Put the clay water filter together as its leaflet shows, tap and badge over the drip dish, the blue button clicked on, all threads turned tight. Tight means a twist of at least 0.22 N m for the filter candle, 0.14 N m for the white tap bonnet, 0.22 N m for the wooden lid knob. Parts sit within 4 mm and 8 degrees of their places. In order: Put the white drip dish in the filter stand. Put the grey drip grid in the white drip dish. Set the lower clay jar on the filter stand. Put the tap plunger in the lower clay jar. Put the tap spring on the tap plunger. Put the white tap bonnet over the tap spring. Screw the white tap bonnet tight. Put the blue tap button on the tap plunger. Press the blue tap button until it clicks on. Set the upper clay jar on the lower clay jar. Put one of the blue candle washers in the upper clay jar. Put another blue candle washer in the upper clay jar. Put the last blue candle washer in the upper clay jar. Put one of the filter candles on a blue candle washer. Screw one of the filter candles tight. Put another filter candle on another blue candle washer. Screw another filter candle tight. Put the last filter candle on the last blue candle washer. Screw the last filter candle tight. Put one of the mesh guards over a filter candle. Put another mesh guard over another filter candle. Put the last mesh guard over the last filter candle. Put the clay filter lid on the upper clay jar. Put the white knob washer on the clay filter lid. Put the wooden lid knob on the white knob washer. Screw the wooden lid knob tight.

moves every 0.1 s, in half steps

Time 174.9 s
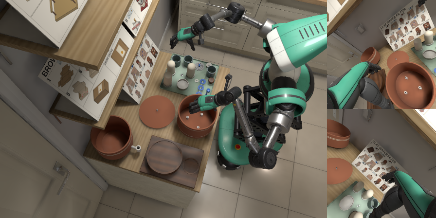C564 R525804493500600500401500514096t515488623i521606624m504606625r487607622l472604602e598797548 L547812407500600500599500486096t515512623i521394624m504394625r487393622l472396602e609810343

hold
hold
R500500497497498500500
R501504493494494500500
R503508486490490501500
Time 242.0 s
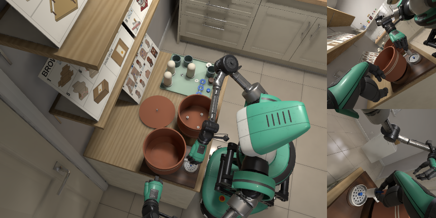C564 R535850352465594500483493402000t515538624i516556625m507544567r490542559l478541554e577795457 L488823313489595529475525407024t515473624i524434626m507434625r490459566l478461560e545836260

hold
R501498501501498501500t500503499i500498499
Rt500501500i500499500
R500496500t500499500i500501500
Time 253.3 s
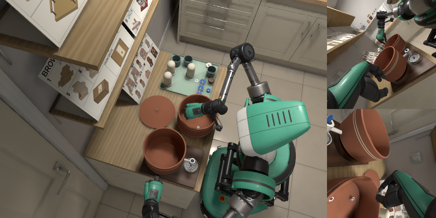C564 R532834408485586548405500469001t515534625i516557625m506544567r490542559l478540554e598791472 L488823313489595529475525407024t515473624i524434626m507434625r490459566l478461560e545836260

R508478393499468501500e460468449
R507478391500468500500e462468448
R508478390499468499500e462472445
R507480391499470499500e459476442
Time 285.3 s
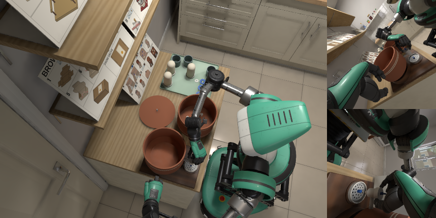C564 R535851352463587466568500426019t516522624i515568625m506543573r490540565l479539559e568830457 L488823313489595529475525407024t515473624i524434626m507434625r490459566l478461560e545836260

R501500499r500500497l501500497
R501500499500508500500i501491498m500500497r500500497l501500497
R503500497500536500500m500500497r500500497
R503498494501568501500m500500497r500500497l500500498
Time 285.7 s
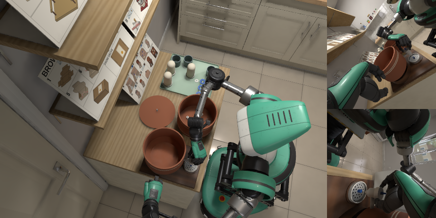C564 R535851352459587473555500416018t515523624i515568625m507543569r490540561l479539555e569829459 L488823313489595529475525407024t515473624i524434626m507434625r490459566l478461560e545836260

R504498493501584501500m500500497r500500497l500500498
R503498492500588500500
R503500492500592500500m500500497r500501497l500501498e490450479
R501498490499596501500e473460451
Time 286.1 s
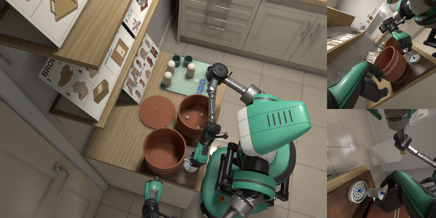C564 R536852352451587503496501400018t514523624i515569625m507543565r491540558l479540553e570817459 L488823313489595529475525407024t515473624i524434626m507434625r490459566l478461560e545836260

R499498490499600501500
R497498492501604501500m500501498r499501499l500501499e463432401
R496496493501604501500e469428384
R494496494501598501500
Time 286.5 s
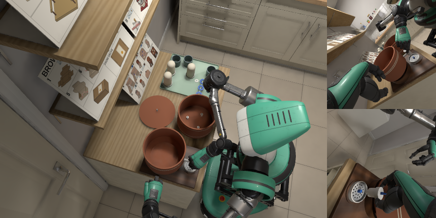C564 R535852351464587534432500427018t515523624i515569625m507544563r490541557l478541552e563806441 L488823313489595529475525407024t515473624i524434626m507434625r490459566l478461560e545836260

R496496496501574501500t501506499i501495499
R499496499501540501500t499500500i499500500m500499501r501500500
R501498501501498501500t500499500i500501500
R506498503501454499500t500499500i500502500
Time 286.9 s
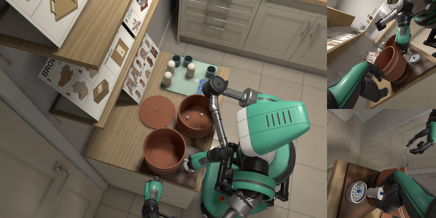C564 R535851351470587540420500440020t515521624i515570625m507543564r491541557l478541552e561803431 L488823313489595529475526407024t515473624i524434626m507434625r490459566l478461560e545836260

R507500507501420499500t500498500i500502500
R507500510500402497500t499497500i500503500e531542619
R506502511499396499500e540552613
R504500510499398499500t500499500i500502500m500500504r499499502l500498503e542546596
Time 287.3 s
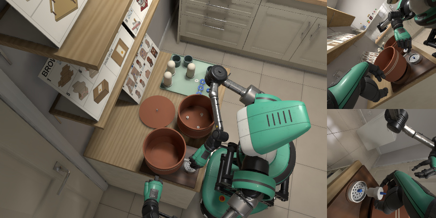C564 R536851352452587513475501403024t514519624i515573625m507543564r491541557l478541552e566810451 L488823313489595529475526407024t515473624i524434626m507434625r490459566l478461560e545836260

R503502508499404499500i500502500m500500506r499499506l500499503e535542569
R500500508499408499500t501500500m500500506l500499503e523546545
R497500508499410499500t501502500i500499500m500501507r500500507l501499506
R496500507497412497500t501505500i500496500e490580499
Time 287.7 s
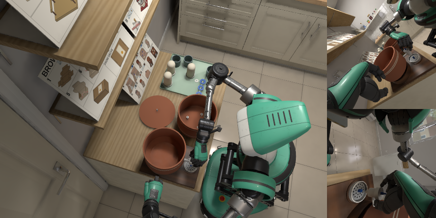C564 R536851352453586482537501407024t515520624i515574625m507543573r490540565l479539558e571819461 L488823313489595529475525407024t515473624i524434626m507434625r490459566l478461560e545836260

R497500506497412497500t500505500e479574476
R500500503499436499500t500504500i500496500l500500501
R500498500499472499500t499500500i499500500
R501500496501518499500t499504499i500496499m500500499r500500499l500500499
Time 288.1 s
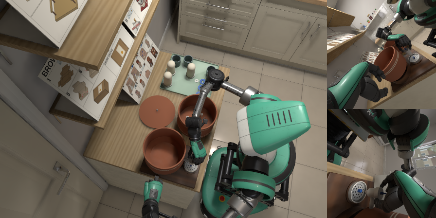C564 R535851352462587467566500425021t516522624i515571625m507544574r490540566l479539560e568829458 L488823313489595529475525407024t515473624i524434626m507434625r490459566l478461560e545836260

R503500494501554499500t500509498i501492498m500500497r500500497l500500498
R504500493500578500500t500511498i501490498l501500497
R504498493499586501500m500500497r500500497
R504498493500590500500t502511498i501491498m500500497r500500497l501501497e499438487
